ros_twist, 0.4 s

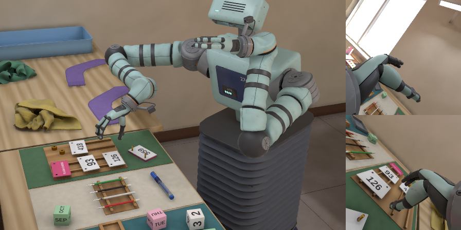R 564 -207 62, 30 2 -95, 92 -26 28, 60, tips 13 3 104, 18 76 105, 3 76 105. L 458 76 449, 52 -85 -1, -84 -51 -20, 81, tips 13 10 103, 18 -89 104, 3 -89 105. Base. Camera 1491 948 868, -66 -61 -44, -70 72 4

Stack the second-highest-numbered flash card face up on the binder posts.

right_twist: {linear: {x: 0.124, y: -0.142, z: -0.002}, angular: {x: 0.05, y: 0.44, z: -0.42}}
right_gripper: {position: 0.061}
right_thumb: {thumb_x: 0.000, thumb_y: 0.000, thumb_z: 0.000}
right_index: {index_x: 0.000, index_y: 0.000, index_z: 0.000}
right_middle: {middle_x: 0.000, middle_y: 0.000, middle_z: 0.000}
left_twist: {linear: {x: 0.000, y: -0.001, z: 0.000}, angular: {x: 0.00, y: 0.00, z: 0.00}}
left_gripper: {position: 0.081}
left_thumb: {thumb_x: 0.000, thumb_y: 0.000, thumb_z: 0.000}
left_index: {index_x: 0.000, index_y: 0.000, index_z: 0.000}
left_middle: {middle_x: 0.000, middle_y: 0.000, middle_z: 0.000}
cmd_vel: {linear: {x: 0.000, y: 0.000}, angular: {z: 0.000}}
